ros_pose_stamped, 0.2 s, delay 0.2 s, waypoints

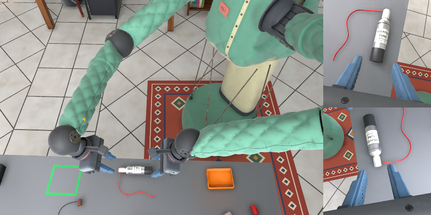R 860 241 72, -41 28 -87, 56 83 0, 36. L 735 327 61, 42 -28 -87, -56 -83 0, 52. Camera 899 626 933, -30 -47 -83, -84 55 -1
right_pose: {position: {x: 0.8603, y: 0.2411, z: 0.0716}, orientation: {x: -0.282, y: -0.924, z: -0.075, w: 0.247}}
right_gripper: {position: 0.0360}
left_pose: {position: {x: 0.7349, y: 0.3268, z: 0.0609}, orientation: {x: 0.924, y: -0.281, z: 0.248, w: 0.076}}
left_gripper: {position: 0.0517}

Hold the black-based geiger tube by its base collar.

right_pose: {position: {x: 0.8523, y: 0.2467, z: 0.0537}, orientation: {x: -0.281, y: -0.924, z: -0.074, w: 0.247}}
left_pose: {position: {x: 0.7449, y: 0.3203, z: 0.0387}, orientation: {x: 0.924, y: -0.280, z: 0.249, w: 0.076}}
